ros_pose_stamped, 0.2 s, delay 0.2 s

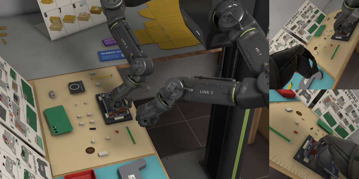R 421 53 25, -5 1 -100, 100 -7 -5, 9, tips 15 23 91, 15 53 92, 6 36 57, -8 34 51, -18 34 46. L 395 270 128, 0 0 -100, -92 39 0, 0, tips 14 -34 90, 16 -42 91, 6 -38 53, -8 -36 47, -18 -35 43. Base. Camera 749 1248 1084, -24 -75 -61, -95 31 0
right_pose: {position: {x: 0.4209, y: 0.0526, z: 0.0252}, orientation: {x: -0.730, y: -0.683, z: 0.014, w: 0.022}}
right_gripper: {position: 0.0090}
right_thumb: {thumb_x: 0.0146, thumb_y: 0.0232, thumb_z: 0.0908}
right_index: {index_x: 0.0151, index_y: 0.0533, index_z: 0.0918}
right_middle: {middle_x: 0.0057, middle_y: 0.0365, middle_z: 0.0571}
right_ring: {ring_x: -0.0081, ring_y: 0.0344, ring_z: 0.0511}
right_little: {little_x: -0.0178, little_y: 0.0336, little_z: 0.0465}
left_pose: {position: {x: 0.3954, y: 0.2699, z: 0.1277}, orientation: {x: -0.553, y: 0.833, z: -0.001, w: 0.001}}
left_gripper: {position: 0.0000}
left_thumb: {thumb_x: 0.0144, thumb_y: -0.0340, thumb_z: 0.0901}
left_index: {index_x: 0.0164, index_y: -0.0418, index_z: 0.0909}
left_middle: {middle_x: 0.0057, middle_y: -0.0375, middle_z: 0.0529}
left_ring: {ring_x: -0.0081, ring_y: -0.0359, ring_z: 0.0468}
left_little: {little_x: -0.0184, little_y: -0.0353, little_z: 0.0430}
base: {forward: 0.0000, left: 0.0000, turn_left: 0.000}

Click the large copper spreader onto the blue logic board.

right_pose: {position: {x: 0.4218, y: 0.0507, z: 0.0200}, orientation: {x: -0.730, y: -0.683, z: 0.014, w: 0.022}}
right_gripper: {position: 0.0000}
right_thumb: {thumb_x: 0.0145, thumb_y: 0.0258, thumb_z: 0.0897}
right_index: {index_x: 0.0147, index_y: 0.0503, index_z: 0.0906}
right_middle: {middle_x: 0.0057, middle_y: 0.0365, middle_z: 0.0570}
right_ring: {ring_x: -0.0081, ring_y: 0.0344, ring_z: 0.0508}
right_little: {little_x: -0.0176, little_y: 0.0336, little_z: 0.0466}
left_pose: {position: {x: 0.3953, y: 0.2701, z: 0.1277}, orientation: {x: -0.553, y: 0.833, z: -0.001, w: 0.001}}
left_thumb: {thumb_x: 0.0162, thumb_y: -0.0439, thumb_z: 0.0841}
left_index: {index_x: 0.0179, index_y: -0.0335, index_z: 0.0858}
left_middle: {middle_x: 0.0057, middle_y: -0.0375, middle_z: 0.0528}
left_ring: {ring_x: -0.0082, ring_y: -0.0355, ring_z: 0.0470}
left_little: {little_x: -0.0182, little_y: -0.0353, little_z: 0.0432}
base: {forward: 0.0000, left: 0.0001, turn_left: 0.000}
